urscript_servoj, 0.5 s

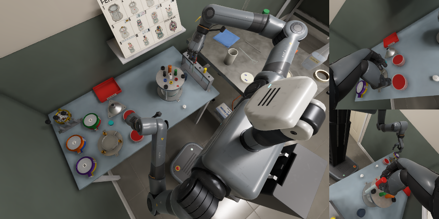R joints 30 100 -24 108 137 -80 -75, 450 -349 360, 1 -1 -100, -7 100 -1, 7, tips 17 34 123, 25 63 125, 6 52 124, -14 43 56. L joints 9 27 -34 133 2 -97 45, 474 131 245, 1 1 -100, -100 -3 -1, 37, tips 17 -20 124, 26 -73 125, 6 -73 125, -13 -40 66. Torso joints 781. Base. Camera 180 229 1043, 27 -30 -92, -77 -64 -2
servoj([0.5163, 1.7519, -0.4147, 1.8811, 2.3971, -1.4013, -1.3097]) # right
rq_move(236) # right
set_thumb([0.017, 0.034, 0.123]) # right
set_index([0.025, 0.063, 0.125]) # right
set_middle([0.006, 0.052, 0.124]) # right
set_ring([-0.014, 0.043, 0.056]) # right
servoj([0.1620, 0.4753, -0.5893, 2.3269, 0.0294, -1.6943, 0.7939]) # left
rq_move(157) # left
set_thumb([0.017, -0.020, 0.124]) # left
set_index([0.026, -0.073, 0.125]) # left
set_middle([0.006, -0.073, 0.125]) # left
set_ring([-0.013, -0.040, 0.066]) # left
set_torso([0.781])
set_base([0.000, 0.000, 0.0000])

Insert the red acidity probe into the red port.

servoj([0.6967, 1.4348, -0.5127, 1.8477, 2.1165, -1.3730, -1.0398]) # right
rq_move(255) # right
set_thumb([0.019, 0.048, 0.119]) # right
set_index([0.024, 0.051, 0.121]) # right
set_middle([0.006, 0.050, 0.123]) # right
set_ring([-0.013, 0.043, 0.056]) # right
servoj([0.1613, 0.4750, -0.5915, 2.3307, 0.0269, -1.6968, 0.7951]) # left
set_index([0.026, -0.074, 0.125]) # left
set_ring([-0.013, -0.040, 0.067]) # left
set_base([0.000, 0.000, 0.0003])
